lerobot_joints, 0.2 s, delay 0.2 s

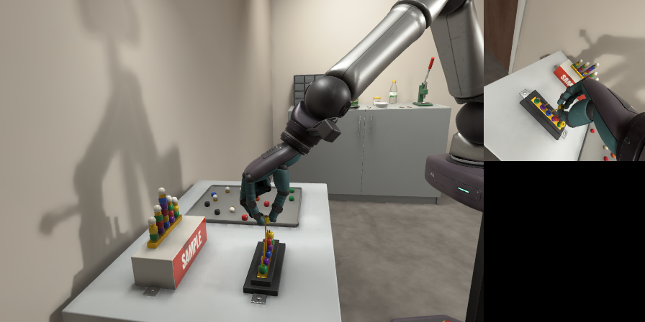R joints -21 36 4 87 -39 27 54, 631 220 111, 0 0 -100, 100 0 0, 6, tips 16 36 124, 24 58 126, 6 57 124, -10 43 56, -22 42 51. Torso joints 633. Base. Camera 691 768 365, -3 -96 -26, -100 5 -5
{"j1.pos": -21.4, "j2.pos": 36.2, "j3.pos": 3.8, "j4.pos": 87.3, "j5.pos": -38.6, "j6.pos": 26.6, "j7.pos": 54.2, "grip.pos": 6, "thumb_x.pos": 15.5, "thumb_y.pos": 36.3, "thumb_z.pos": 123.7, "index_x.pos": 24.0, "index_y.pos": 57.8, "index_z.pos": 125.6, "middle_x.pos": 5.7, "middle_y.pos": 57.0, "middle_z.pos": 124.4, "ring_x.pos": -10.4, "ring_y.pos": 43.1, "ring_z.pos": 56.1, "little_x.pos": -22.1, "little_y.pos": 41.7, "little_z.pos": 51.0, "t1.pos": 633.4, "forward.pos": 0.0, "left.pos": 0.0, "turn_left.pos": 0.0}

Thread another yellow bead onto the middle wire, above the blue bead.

{"j1.pos": -21.9, "j2.pos": 37.0, "j3.pos": 3.1, "j4.pos": 87.5, "j5.pos": -39.1, "j6.pos": 25.7, "j7.pos": 55.0, "grip.pos": 0, "thumb_x.pos": 17.7, "thumb_y.pos": 47.0, "thumb_z.pos": 120.0, "index_x.pos": 22.3, "index_y.pos": 51.4, "index_z.pos": 123.8, "middle_x.pos": 5.6, "middle_y.pos": 52.9, "middle_z.pos": 122.7, "ring_x.pos": -10.8, "ring_y.pos": 42.6, "ring_z.pos": 55.9, "little_x.pos": -21.5, "little_y.pos": 41.4, "little_z.pos": 51.2, "t1.pos": 633.4, "forward.pos": 0.0, "left.pos": 0.1, "turn_left.pos": 0.0}
